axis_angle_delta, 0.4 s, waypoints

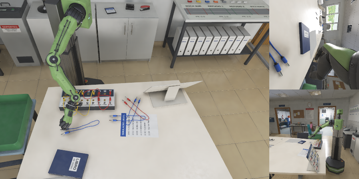R 100 -766 128, -63 -42 -65, 49 -87 9, 13, tips 17 27 106, 17 67 108, 6 43 74, -10 40 66. Base. Camera 589 -1350 1358, -2 64 -77, 99 13 8

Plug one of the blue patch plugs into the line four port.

position: 0.0 0.0 -7.0; rotation: -0.94 0.13 0.31 0.6; gripper: 1.4; thumb: -0.1 0.0 0.0; index: 0.0 0.0 0.1; middle: 0.0 0.0 0.0; ring: 0.0 0.0 0.0
base: 0.0 0.0 0.0
